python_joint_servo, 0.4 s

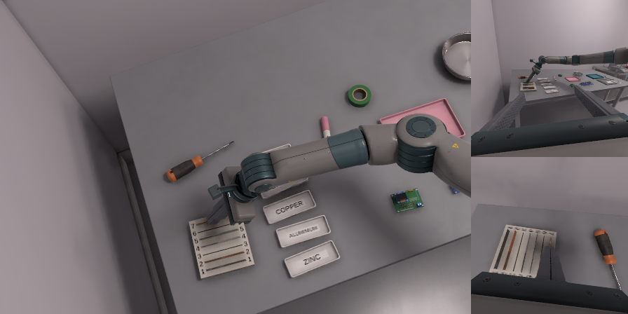R joints 71 29 -75 64 -107 57 -1, 857 -184 39, 43 29 -86, 56 -83 1, 0. L joints 12 48 13 116 -61 75 -31, 510 282 270, 27 -94 -19, -92 -32 25, 128. Torso joints 734. Camera 549 121 1304, 23 -35 -91, -93 -35 -10
right.servo_j([1.247, 0.500, -1.302, 1.113, -1.870, 0.994, -0.022])
right.gripper.move(0.000)
left.servo_j([0.211, 0.836, 0.228, 2.018, -1.066, 1.304, -0.535])
left.gripper.move(0.128)
torso.move(0.734)

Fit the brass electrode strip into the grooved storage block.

right.servo_j([1.254, 0.502, -1.301, 1.120, -1.868, 1.002, -0.018])
